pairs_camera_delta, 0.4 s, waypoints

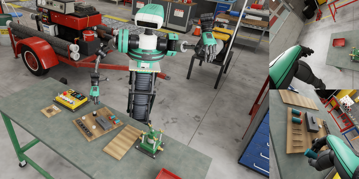R -314 104 1669, -7 83 55, 10 55 -83, 21, tips 15 30 124, 23 65 125, 6 66 125, -10 41 56, -22 41 52. L 404 -199 1187, -8 83 55, -12 -56 82, 96, tips 15 12 123, 21 -106 124, 4 -106 125, -13 -107 122, -28 -104 102. Base. Camera 1103, 7 -83 -55

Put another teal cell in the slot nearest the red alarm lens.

R: position x=-57 y=-36 z=+15 rotation rx=-2.4 ry=+27.5 rz=+18.7 grip=-15 thumb thumb_x=+1 thumb_y=+12 thumb_z=-4 index index_x=-1 index_y=-6 index_z=-2 middle middle_x=+0 middle_y=-5 middle_z=-2 ring ring_x=+0 ring_y=+1 ring_z=-1 little little_x=+0 little_y=+1 little_z=-1 | L: position x=+0 y=+0 z=+0 | base forward=+0 left=+0 turn_left=+0.0
